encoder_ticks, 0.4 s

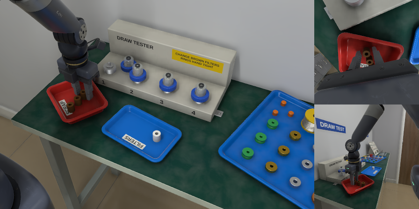R joints -16 52 92 0 35 -167, 487 120 25, 1 0 -100, 5 -100 0, 35. Torso joints 537. Base. Camera -19 -460 722, 60 37 -71, 53 -85 0
1871,2642,3096,2050,2448,143,35,537,0,0,2048

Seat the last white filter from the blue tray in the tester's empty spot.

1889,2582,3111,2050,2494,144,35,537,0,0,2048
